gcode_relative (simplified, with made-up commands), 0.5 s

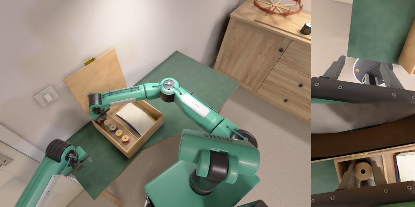R 676 156 95, 20 5 -98, 25 -97 0, 36. L 414 344 203, 1 1 -100, 24 -97 0, 80. Base. Camera 29 182 1019, 48 -31 -82, -57 -82 -2

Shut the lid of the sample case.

T1 G91 G1 X0.2 Y0.3 Z2.5 A0.2 B0.0 C0.0 S47.4
